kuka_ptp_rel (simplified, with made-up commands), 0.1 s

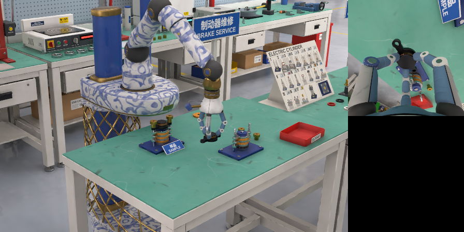R joints 21 44 22 93 -21 47 -111, 565 -50 108, 0 0 -100, -50 86 0, 36, tips 0 -24 146, 22 13 146, -24 13 146. Torso joints 579. Base. Camera 1772 -1375 848, -68 64 -35, 68 73 1

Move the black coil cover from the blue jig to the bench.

PTP_REL {A1 0.32, A2 2.23, A3 -0.94, A4 -0.01, A5 -0.68, A6 -2.28, A7 -0.45}
GRIP(20.5)
